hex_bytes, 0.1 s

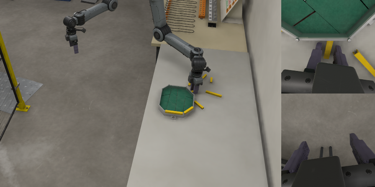R -473 1242 1910, 0 100 0, -46 0 89, 94. L 345 1282 1495, 0 100 0, -31 0 95, 29. Base. Camera 1301, 0 66 75, 100 -1 0

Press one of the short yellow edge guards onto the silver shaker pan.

80080080080080080000080380380D800800800FFF800800800
